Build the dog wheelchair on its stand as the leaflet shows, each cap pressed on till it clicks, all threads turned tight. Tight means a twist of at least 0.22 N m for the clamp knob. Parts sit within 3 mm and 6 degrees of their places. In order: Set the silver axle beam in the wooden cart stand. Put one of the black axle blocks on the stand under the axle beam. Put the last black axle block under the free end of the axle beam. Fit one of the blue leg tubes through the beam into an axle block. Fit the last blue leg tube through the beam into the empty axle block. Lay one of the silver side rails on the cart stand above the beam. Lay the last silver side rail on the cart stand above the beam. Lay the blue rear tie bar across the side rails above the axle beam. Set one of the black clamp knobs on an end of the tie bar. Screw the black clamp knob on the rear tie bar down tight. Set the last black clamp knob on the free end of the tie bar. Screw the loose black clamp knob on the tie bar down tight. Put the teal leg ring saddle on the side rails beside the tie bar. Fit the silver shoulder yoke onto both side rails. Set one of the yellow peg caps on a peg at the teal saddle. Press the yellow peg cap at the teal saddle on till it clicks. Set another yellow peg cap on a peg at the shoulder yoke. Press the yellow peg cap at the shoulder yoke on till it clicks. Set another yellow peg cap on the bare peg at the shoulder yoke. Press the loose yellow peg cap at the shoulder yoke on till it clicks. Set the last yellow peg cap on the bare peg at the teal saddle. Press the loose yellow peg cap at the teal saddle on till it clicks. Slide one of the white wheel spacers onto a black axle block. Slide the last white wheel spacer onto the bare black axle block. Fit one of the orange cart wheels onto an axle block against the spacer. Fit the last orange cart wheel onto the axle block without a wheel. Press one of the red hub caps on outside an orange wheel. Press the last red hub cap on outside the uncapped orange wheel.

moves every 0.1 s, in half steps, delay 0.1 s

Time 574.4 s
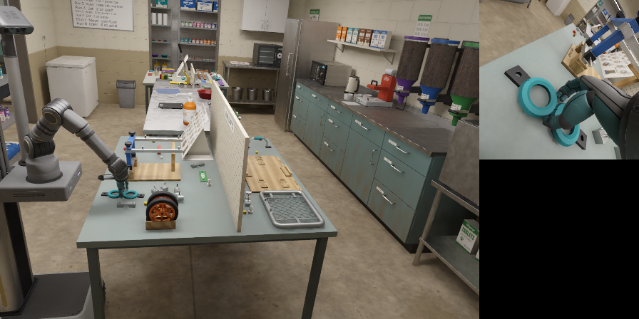C523 R376705612500600501494499600044t513511604i518568605m503568605e328601580

hold
Rt500505500i500495500m500495500
hold
Rt500505500i500495500m500495500
Rt500504500i500495500m500495500
Rt500504500m500495500
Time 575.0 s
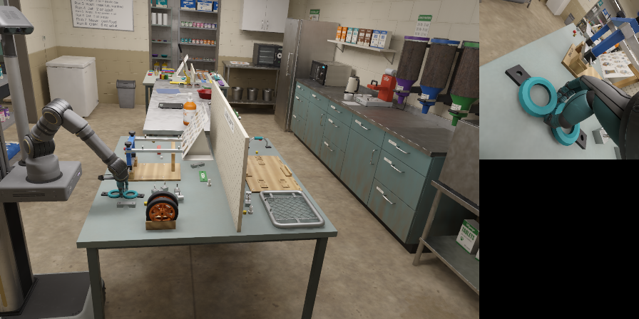C523 R376705612500600501494499600036t513515605i518563605m503564605e328601581

Rt500504500i500501500m500498500
Rt500505500m500501500
Rt500506500
Rt500506500
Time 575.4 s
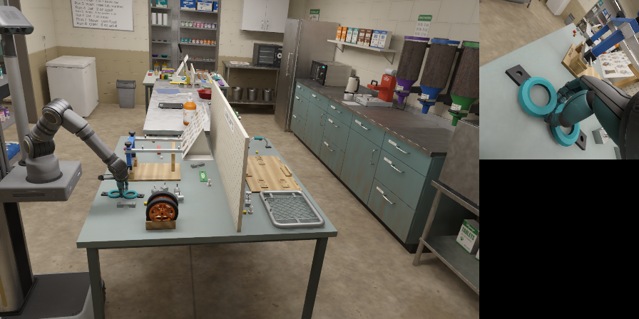C523 R376705612500600500494500600033t513517605i518563605m503562605e328601581

Rt500506500
Rt500507499
Rt500508499
hold
Rm500499500
Ri500499500
hold
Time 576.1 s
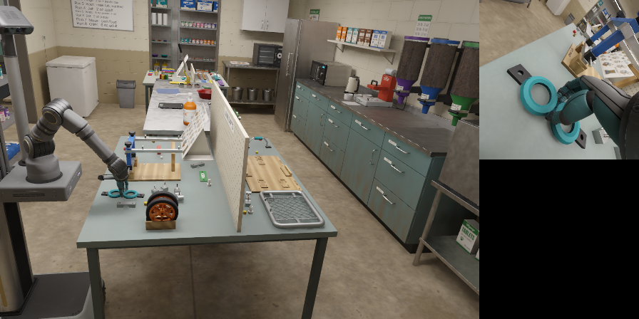C523 R376705612500600501494499600031t513521605i518565605m503564606e328601581

Rt500506499i500499500
Rt500502499
Rt500506498i500497499m500497499
Rt500510497i500494499m500496499
Rt501512497i500493499m500496499
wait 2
R500476500m500496499
R500452500
R500422500
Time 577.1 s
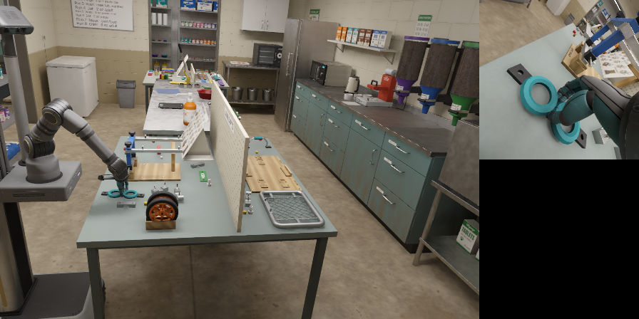C523 R376704612500600501494499600029t513522604i517563605m503564605e326599581

R500402500
R502380499
R500362500
R500352500
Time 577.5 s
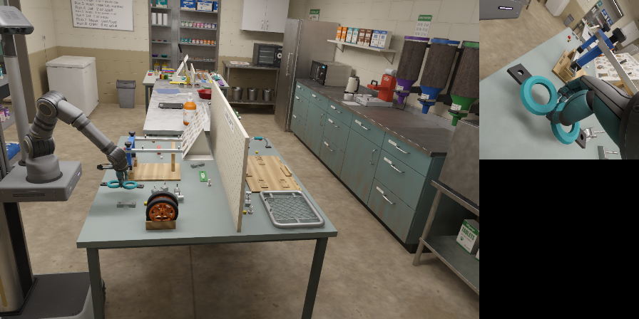C523 R376690612500600500494500600029t513522604i517563605m503564605e320593585

R500348500
R502348499
R505352496501504502500
R513374484501518502500
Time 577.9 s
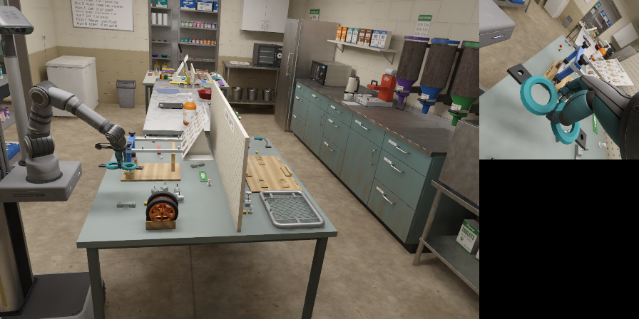C523 R377662612501600500495500600029t513522604i517563605m503564605e308585596

R523404467501536502500
R534440451500556500500
R543468441500570500500
R547486437500578500500
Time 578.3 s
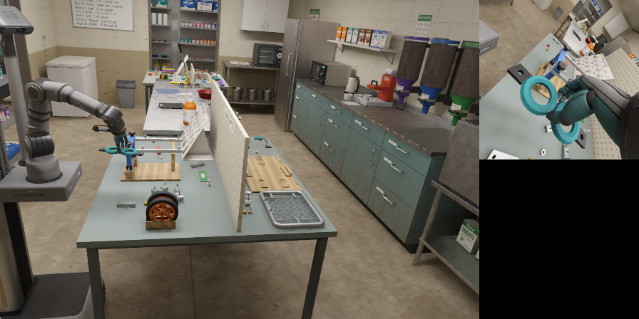C523 R380647607500600500516500599029t513522604i517563605m503564605e304584598

R550496432500582500500
R551500431500582500500
R551500429500582500500
R551500429499584498500
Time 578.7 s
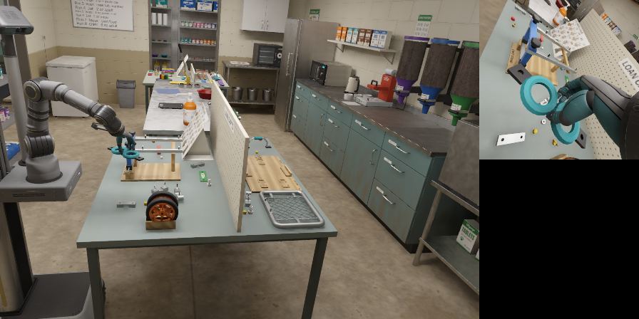C523 R388646596500600500558500582029t513522604i517563605m503564605e303584598

R553500428499584498500
R553500430499584498500
R553498430499582498500
R551498431499582498500
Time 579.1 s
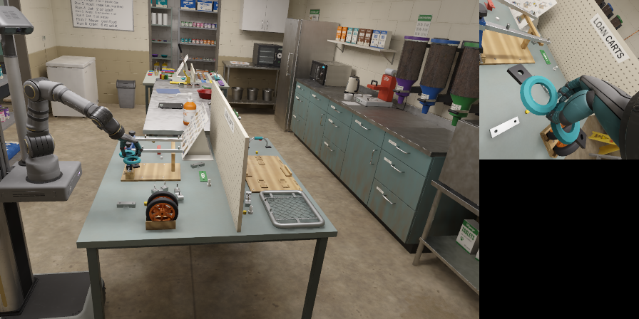C523 R396646586500600500586500551029t513522604i517563605m503564605e303584598

R551498431499582498500
R549498436499578498500
R546498440499574498500
R538498452499560498500
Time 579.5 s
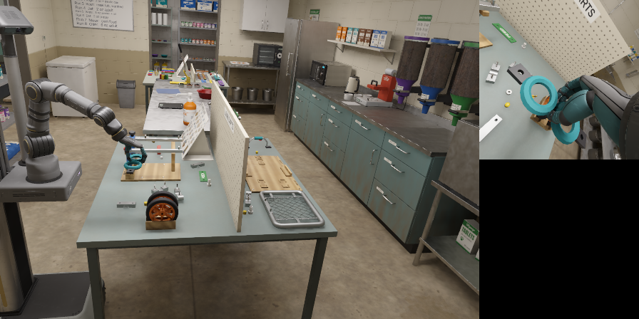C523 R405646574500600501600500502029t513522604i517563605m503564605e307585597

R529500464497544499500
R517500478498526501500
R509500490
hold
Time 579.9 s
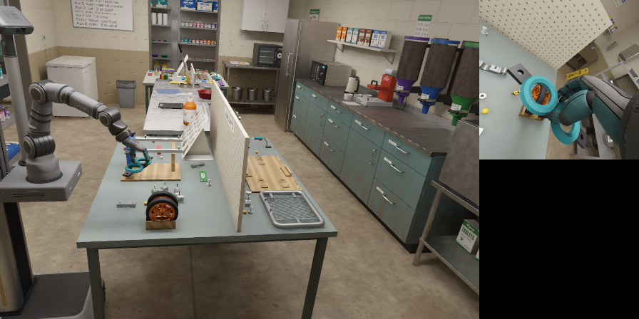C523 R409646568500600500597500477029t513522604i517563605m503564605e310586596

hold
hold
B500501501
B497509511
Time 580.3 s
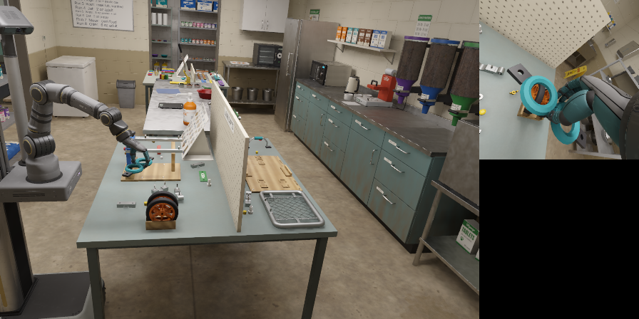C523 R410646568500600500597500476029t513522604i517563605m503564605e310586596

B491523527
B484537542
B481544550
B483541547
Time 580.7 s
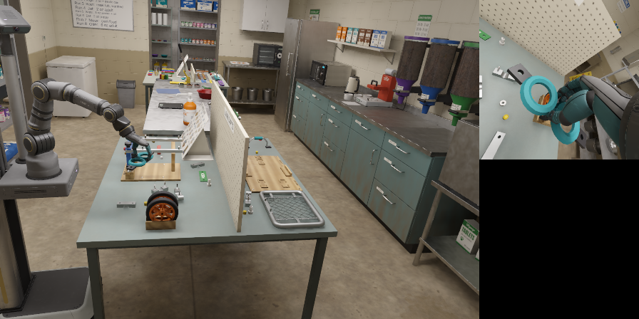C523 R405646594500600500599500487029t513522604i517563605m503564605e303586612

B488530535
B495514518
B500511514
B503521526
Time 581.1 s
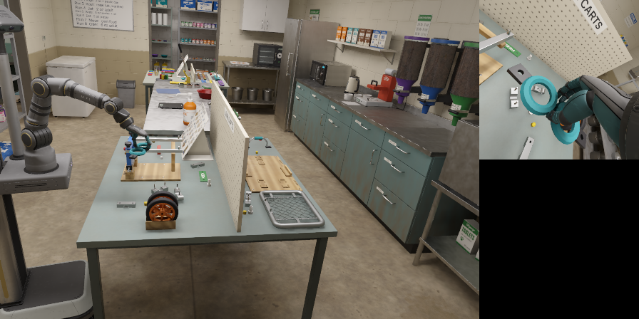C523 R401646611500600500600500494029t513522604i517563605m503564605e298586622

B503538544
B503550557
B503555563
B503552561
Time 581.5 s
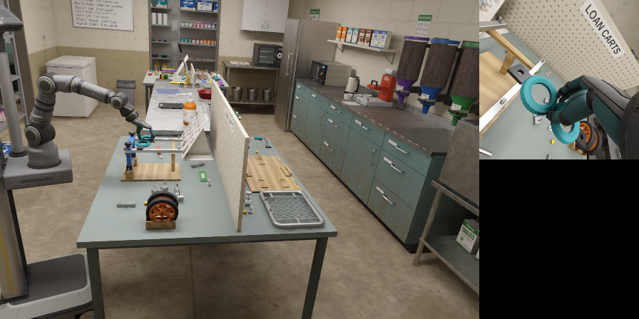C523 R397646645500600500600500507029t513522604i517563605m503564605e294586638

B503543551
B502529534
B501513516
hold
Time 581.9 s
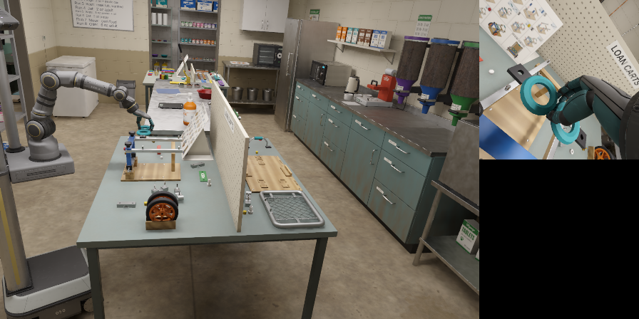C523 R388646679500600499598500520029t513522604i517563605m503564605e286586661

hold
hold
hold
hold
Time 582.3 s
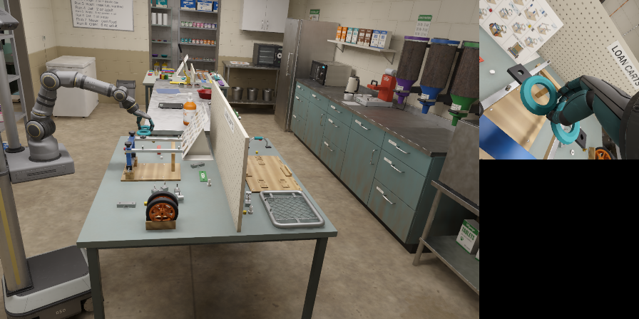C523 R388646677500600500598500520029t513522604i517563605m503564605e286586661

hold
R501514502
R499530503499500498500
R499538503
R501536502
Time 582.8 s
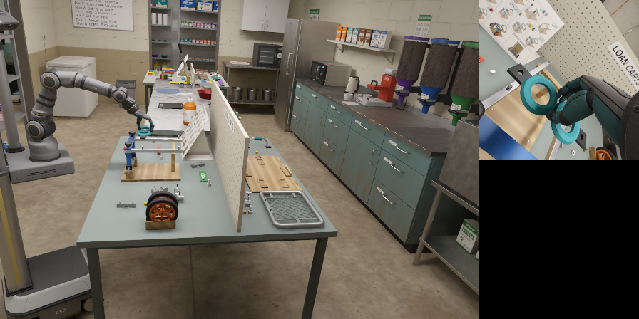C523 R388649678500600500598500520029t513522604i517563605m503564605e286586661

R500524500
hold
R500504500
hold
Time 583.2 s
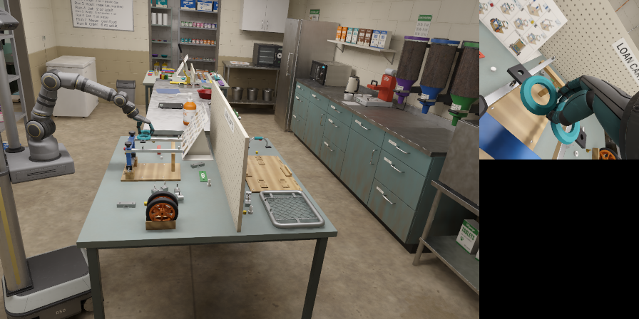C523 R388653678501600499598499520029t513522604i517563605m503564605e287586661

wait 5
R500502500
R499506498
R498510496501498502500
R498512496
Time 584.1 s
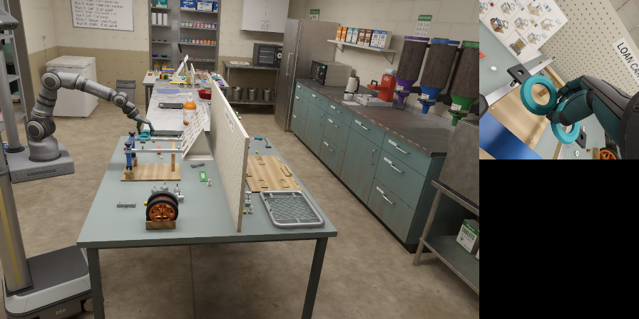C523 R388653678501600499598499520029t513522604i517563605m503564605e287586661

R498514496
R499514498500498500500
R499514498
R500514500
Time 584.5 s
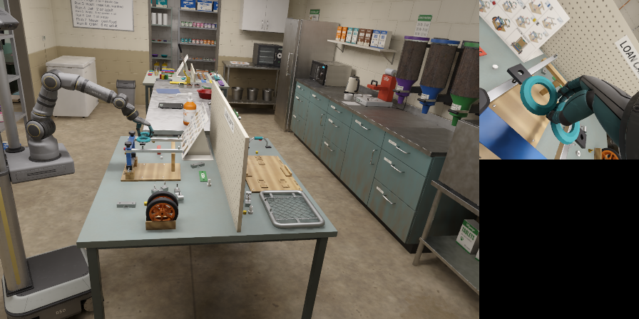C523 R388656677500600500598500521029t513522604i517563605m503564605e288586661

R500514500
R500516500
R500516500
R500516500
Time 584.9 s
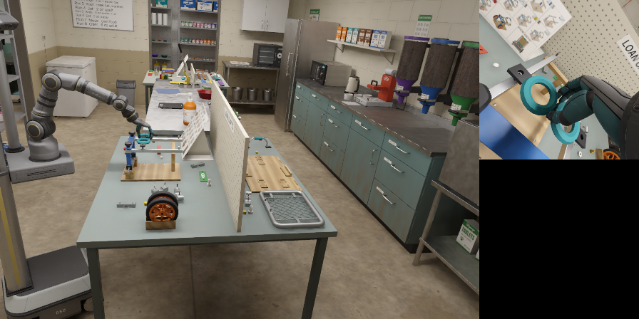C523 R387658677500600500598500521029t513522604i517563605m503564605e288587660

R500514500
R502514499
R502514499
R500514500
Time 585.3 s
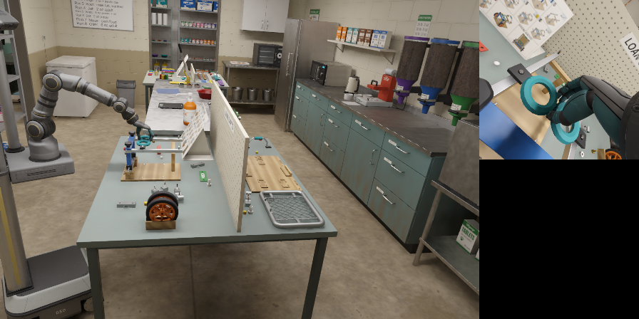C523 R387661677500600500598500521028t513522604i517563605m503564605e289587660

hold
hold
hold
Rt500509498i500495499
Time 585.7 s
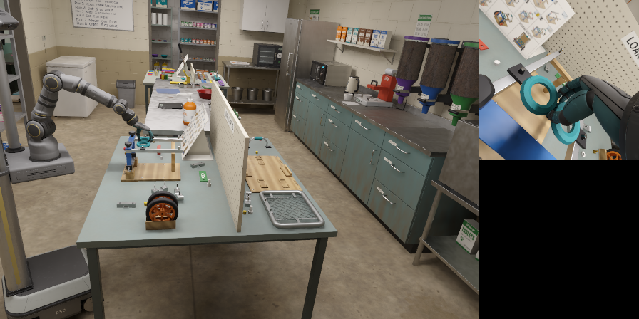C523 R387662677501600500598500521029t513522604i517564605m503564605e289587660

Rt500504499i500497500m500498500
Rt500495500i500501500m500502500
Rt500490500i500504500m500503500
Rt500489500m500503500
Rt499490500
Rt499495500
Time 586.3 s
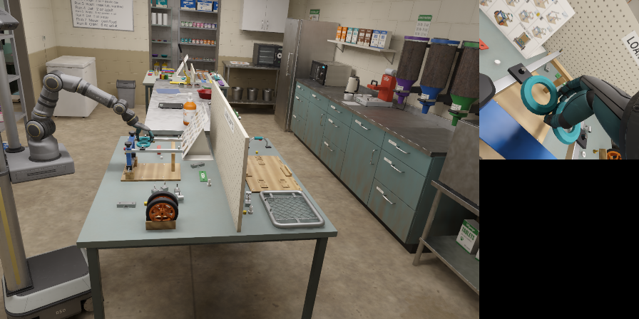C523 R387662677500600500598500521041t513513604i517567605m503567605e289587660

Rt500499500
R503494501t500501500
R503476501
R500452500
R494430500
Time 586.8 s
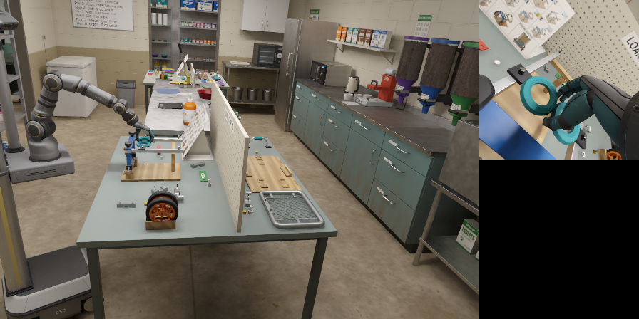C523 R387661677500600500598500521044t513511604i517567605m503567605e289587661

R483418505500504500500
R448432515500522500500
R413452525500540500500
R382474534500554500500
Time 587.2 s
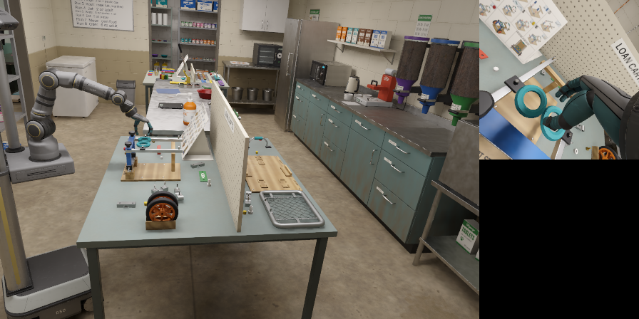C523 R383649678500600500599500516044t513511604i517567605m503567605e279584663

R371486538501558502500
R366494538501560502500
R368496537500560500500
R377498534500556500500
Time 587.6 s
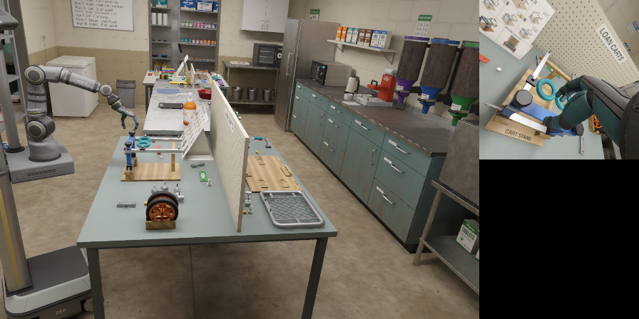C523 R364646684500600500599500488044t513511604i517567605m503567605e264582665

R390498528500550500500e419512514
R418498521501538502500
R442500516499528503500
hold
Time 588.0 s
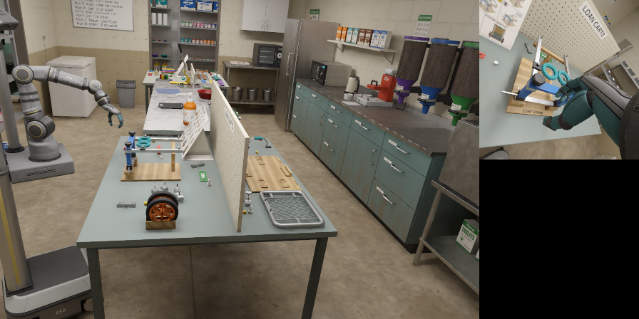C523 R344646689501600500591499458044t513511604i517567605m503567605e248584666

R487500505
R498500501
hold
R502500499500500500500
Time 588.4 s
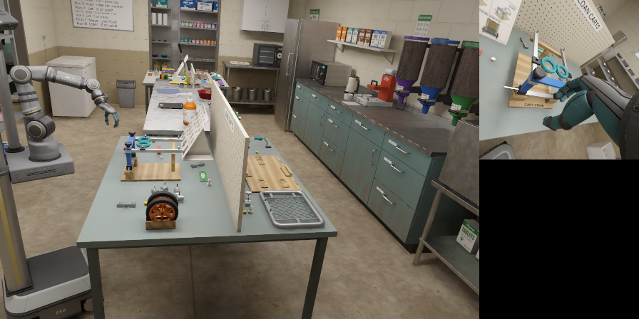C523 R342646690500600500589500454044t513511604i517567605m503567605e247584667

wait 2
B499499501
B496496502
R502500499 B491491505
B487486508
B483481510
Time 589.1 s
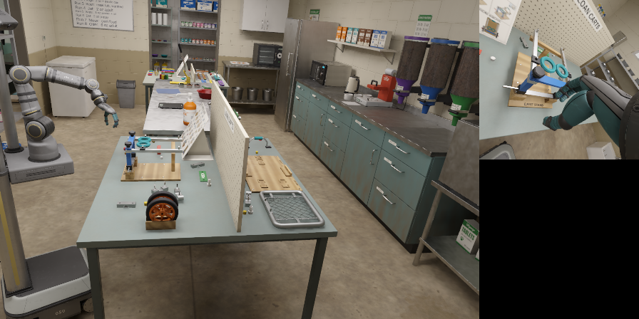C523 R341646689500600500589500454044t513511604i517567605m503567605e247584664

B479477512
B474473515
B471469517
B467465519
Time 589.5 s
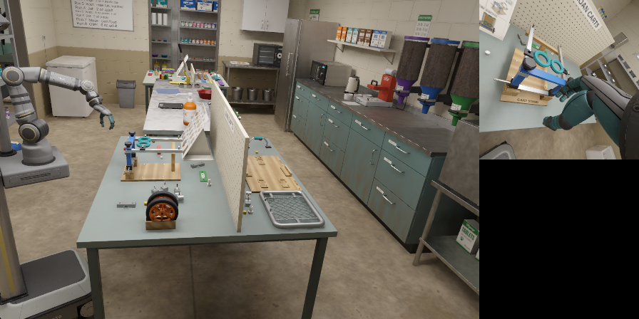C523 R337646678500600500591500458044t513511604i517567605m503567605e244584647

B464461521
B461458523
B459455525
B456452526
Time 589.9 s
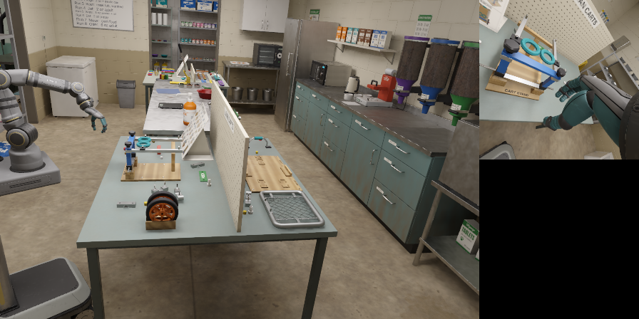C523 R333646660500600500593500464044t513511604i517567605m503567605e241584623

B454449527
B452447528
B451446530
B450445530
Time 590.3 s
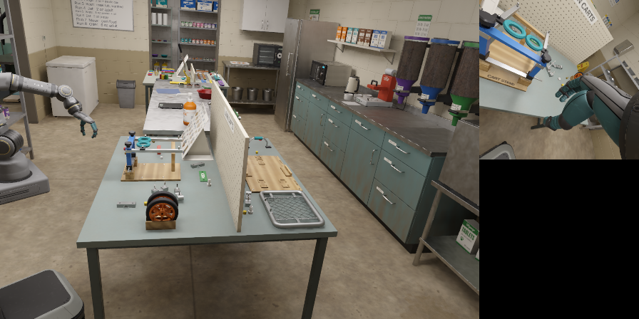C523 R329646638500600500596500471044t513511604i517567605m503567605e241584593

B449444531
B449443531
B449443531
B449444530
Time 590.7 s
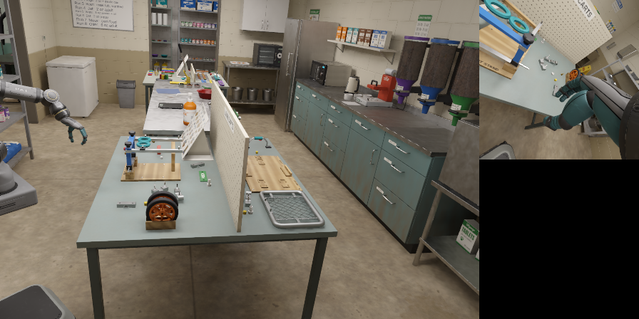C523 R326646614500600500598500480044t513511604i517567605m503567605e243584561

B449444530
B450445530
B452447529
B454450527
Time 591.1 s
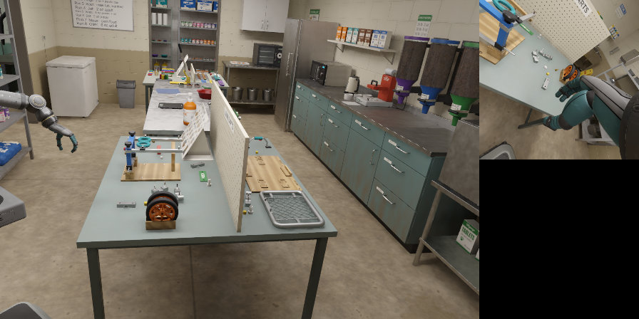C523 R326646589500600500599500489044t513511604i517567605m503567605e247584530

B456452526
B458454525
B461457524
B464460522
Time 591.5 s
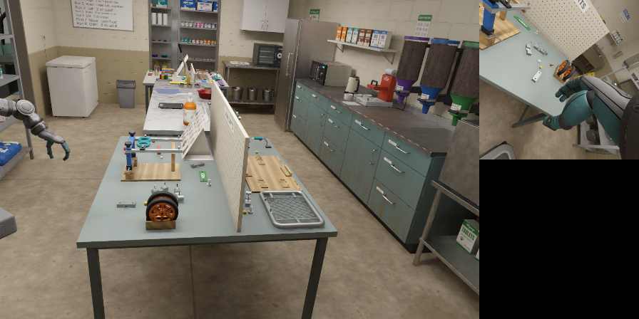C523 R328646568500600500600500496044t513511604i517567605m503567605e253584504

B467464519
B470468517
B474473515
B478477513
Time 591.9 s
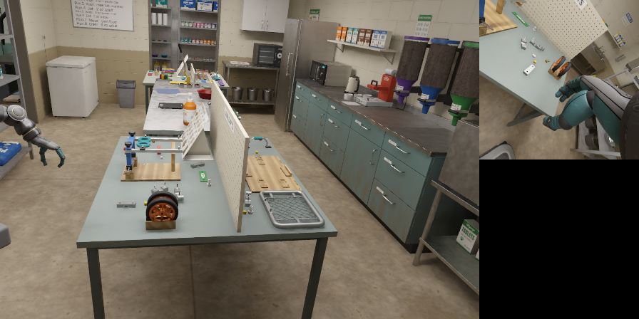C523 R330646553500600500600500502044t513511604i517567605m503567605e258584486

B482481511
B486485509
B490490506
B495494503
